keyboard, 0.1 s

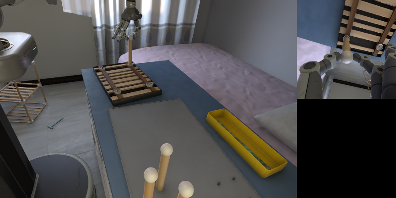R -94 347 1190, 0 100 0, -78 0 -62, 28, tips 0 -27 176, 30 103 173, 0 25 178, -30 106 172. Base. Camera 1366, 4 57 82, 100 -7 0

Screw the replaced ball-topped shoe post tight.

> z4 thumb 0 -2 0 middle 0 1 0
